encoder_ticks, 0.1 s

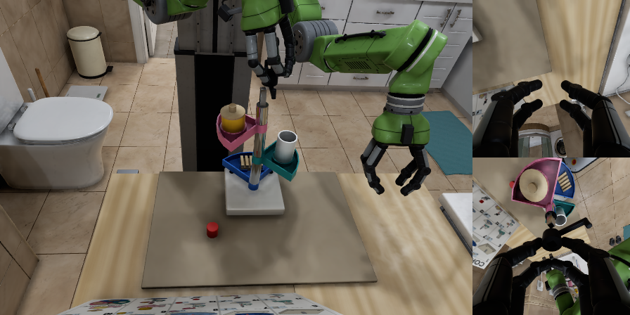R joints -35 -11 86 59 74 -151 -44, 438 112 1204, 16 34 -93, -86 51 3, 25, tips 18 -19 147, 18 22 147, -18 6 142, -18 -5 142. L joints 16 -2 54 66 41 -121 -79, 582 340 1048, 33 9 -94, 21 96 17, 29, tips 18 23 147, 18 -22 146, -18 -22 147, -18 23 147. Torso joints 836. Base. Camera 985 -21 1497, -72 9 -68, 6 100 7
1646,1927,3030,2715,2895,327,1543,25,18,-19,147,18,22,147,-18,6,142,-18,-5,142,2229,2021,2658,2801,2519,676,1155,29,18,23,147,18,-22,146,-18,-22,147,-18,23,147,836,0,0,2048

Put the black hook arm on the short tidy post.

1649,1922,3034,2712,2901,324,1542,10,18,1,138,18,-9,134,-18,-7,135,-18,8,135,2229,2021,2658,2801,2519,676,1155,29,18,23,147,18,-22,146,-18,-22,147,-18,23,147,836,0,0,2048
